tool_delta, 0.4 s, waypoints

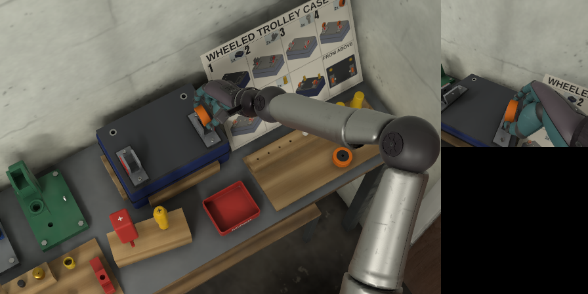R -57 1370 721, -40 91 -11, -51 -12 85, 29, tips 14 16 124, 15 75 125, 7 45 63, -10 43 56, -22 42 51. Base. Camera 2330, -1 91 42, 100 1 0

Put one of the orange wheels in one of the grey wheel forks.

R499499509500501501485t501512498i501488498m500499500r500500500l500500501
